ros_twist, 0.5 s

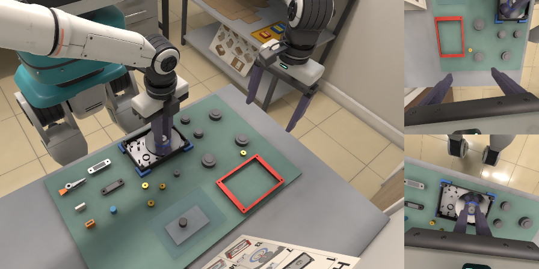R 387 44 39, 0 0 -100, -8 100 0, 18. L 548 254 137, 0 0 -100, -100 -7 0, 112. Base. Camera 767 -223 634, -42 46 -78, 66 75 9

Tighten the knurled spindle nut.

right_twist: {linear: {x: -0.001, y: 0.000, z: 0.000}, angular: {x: 0.00, y: 0.00, z: 0.01}}
right_gripper: {position: 0.033}
left_twist: {linear: {x: 0.000, y: 0.000, z: 0.000}, angular: {x: 0.00, y: 0.00, z: 0.00}}
left_gripper: {position: 0.112}
cmd_vel: {linear: {x: 0.000, y: 0.000}, angular: {z: 0.000}}
